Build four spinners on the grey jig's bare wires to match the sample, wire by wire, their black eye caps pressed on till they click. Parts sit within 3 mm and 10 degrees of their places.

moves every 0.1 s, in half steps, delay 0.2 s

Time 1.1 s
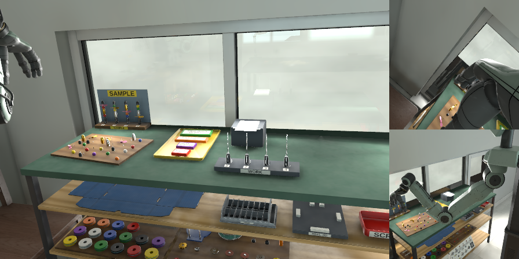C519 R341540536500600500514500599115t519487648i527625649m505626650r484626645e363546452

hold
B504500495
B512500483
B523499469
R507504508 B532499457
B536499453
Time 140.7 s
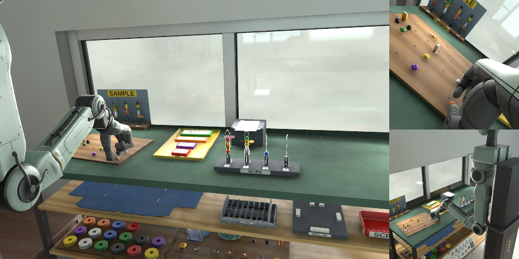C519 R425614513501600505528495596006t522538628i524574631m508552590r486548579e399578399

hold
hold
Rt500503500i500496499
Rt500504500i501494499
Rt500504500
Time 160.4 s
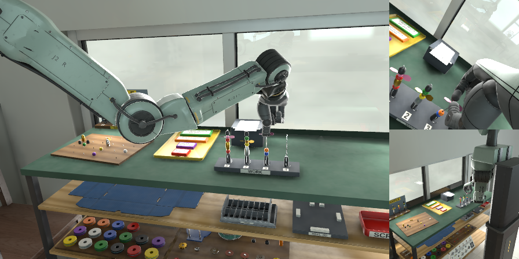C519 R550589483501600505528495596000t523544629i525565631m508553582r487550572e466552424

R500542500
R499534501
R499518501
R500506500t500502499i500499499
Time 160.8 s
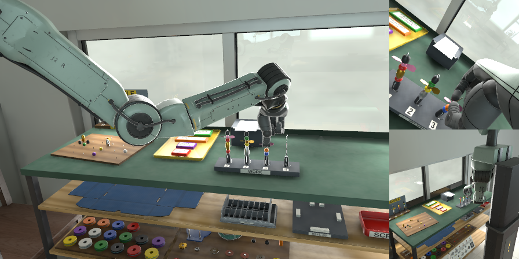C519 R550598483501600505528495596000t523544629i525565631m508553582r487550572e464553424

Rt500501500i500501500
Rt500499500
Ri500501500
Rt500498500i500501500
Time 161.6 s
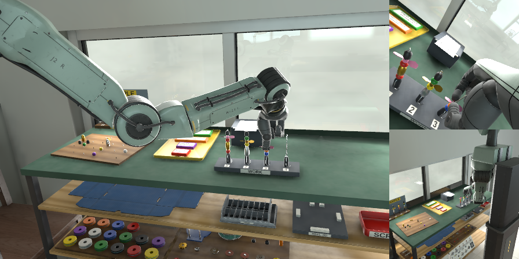C519 R550599483501600505528495596001t522541629i524569631m508553582r487550573e464553424

Ri500502499m500499504
Rt500501500m500500503r500499503
Rm500501502
Rm500501502r500500501
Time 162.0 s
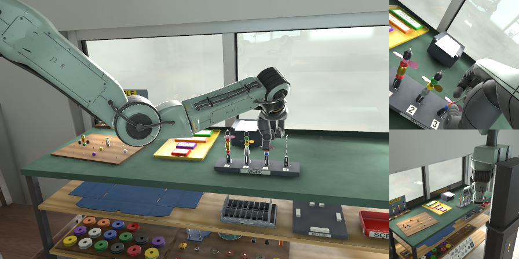C519 R550599483501600505528495596005t522539629i524574630m508552589r487548580e464553424

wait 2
R500480500
R499458501
R499440501
R491432502
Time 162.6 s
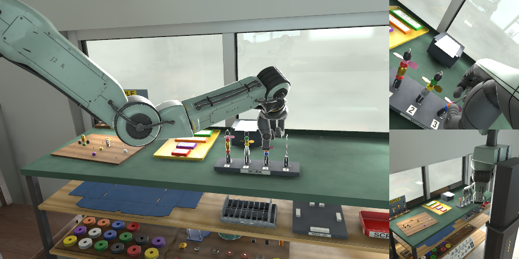C519 R550595483501600505528495596006t522539629i524574630m508553589r487549580e465553424

R470442514499502501500
R442464528499506501500
R418482541500510500500
R405494547500510500500
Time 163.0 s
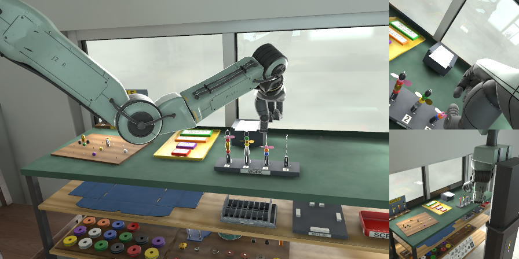C519 R545583485501600505529495595006t522539629i524574630m508553589r487549580e461555426

R401500548500510503500
R403502547500512503500
R403506547500512500500
R401510548500510500500
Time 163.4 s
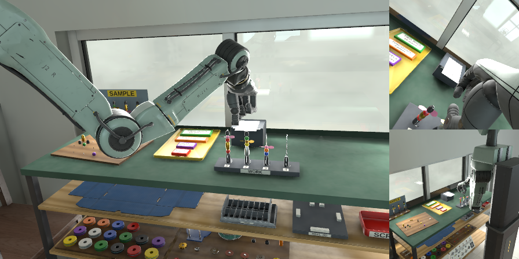C519 R522581496502600505539495592006t522539629i524574630m508553589r487549580e446564428

R403510547500510503500
R403510547500510503500
R404512549500510500500
R403514547500510500500
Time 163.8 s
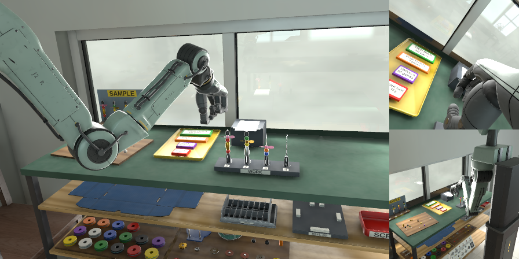C519 R503583506502600504546495589006t522539629i524574630m508553589r487549580e431570429

R403514547501510501500
R403514547501512501500
R403514547500512500500
R405514547500510500500
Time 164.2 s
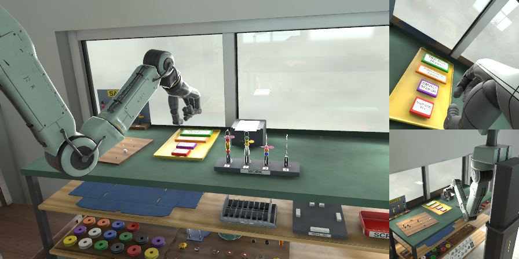C519 R478586518503600504555495584006t522539629i524574630m508553589r487549580e419573428

R404514546500510500500
R403514547500510503500
R403512547500510503500
R404512549500510500500
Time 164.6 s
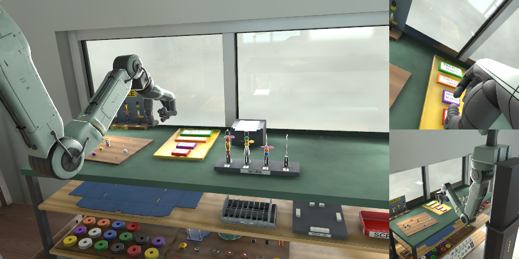C519 R459589527503600504561495579006t522539629i524574630m508553589r487549580e411574429

R404514549500512500500
R404514546501512501500
R404514546501510501500
R403512547500510500500
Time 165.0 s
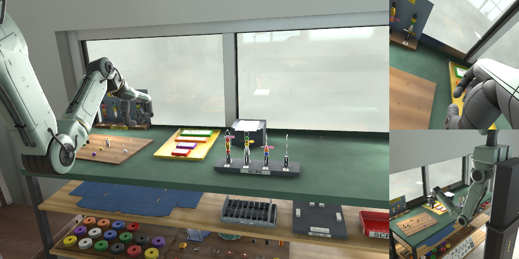C519 R437592538504600504568495573006t522539629i524574630m508553589r487549580e405573434

R403512547500510500500
R404512549500510500500
R404512549499510501500
R403512547500512503500
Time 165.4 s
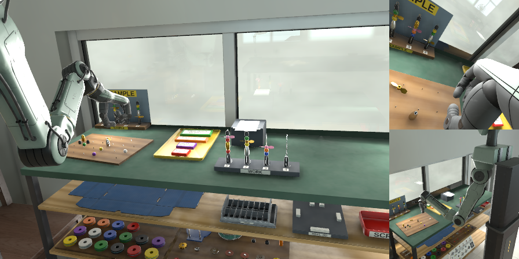C519 R415595548504600503574494567006t522539629i524574630m508553589r487549580e397570444

R404514546501512501500
R404514546500510500500
R408516545500508500500
R417520539501508501500
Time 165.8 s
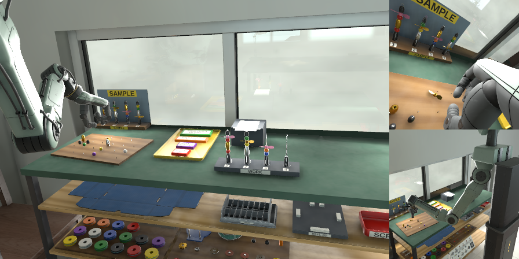C519 R391598560505600503580495559006t522539629i524574630m508553589r487549580e387563456

R443526527
R472528514
R493520504
hold
